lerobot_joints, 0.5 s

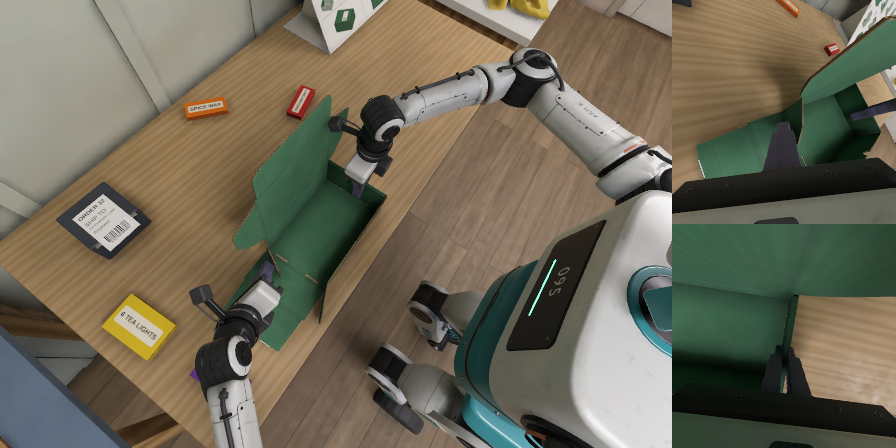R joints 86 27 -90 89 86 -88 59, 495 -108 40, 1 0 -100, 6 -100 0, 9. L joints 52 60 -59 100 96 -50 20, 535 183 47, 35 -63 -70, -22 -78 59, 0. Torso joints 286. Base. Camera 354 276 743, 17 -36 -92, -79 -60 9
{"right_j1.pos": 85.9, "right_j2.pos": 26.8, "right_j3.pos": -90.0, "right_j4.pos": 88.6, "right_j5.pos": 86.0, "right_j6.pos": -88.0, "right_j7.pos": 58.6, "right_grip.pos": 7, "left_j1.pos": 51.9, "left_j2.pos": 60.1, "left_j3.pos": -59.0, "left_j4.pos": 100.3, "left_j5.pos": 95.8, "left_j6.pos": -50.0, "left_j7.pos": 20.2, "left_grip.pos": 0, "t1.pos": 286.2, "forward.pos": 0.0, "left.pos": 0.0, "turn_left.pos": 0.0}

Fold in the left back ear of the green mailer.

{"right_j1.pos": 85.8, "right_j2.pos": 26.7, "right_j3.pos": -90.0, "right_j4.pos": 88.6, "right_j5.pos": 85.8, "right_j6.pos": -87.9, "right_j7.pos": 59.3, "right_grip.pos": 0, "left_j1.pos": 55.0, "left_j2.pos": 51.4, "left_j3.pos": -62.7, "left_j4.pos": 102.4, "left_j5.pos": 84.4, "left_j6.pos": -49.7, "left_j7.pos": 33.9, "left_grip.pos": 0, "t1.pos": 286.2, "forward.pos": 0.0, "left.pos": 0.0, "turn_left.pos": 0.0}
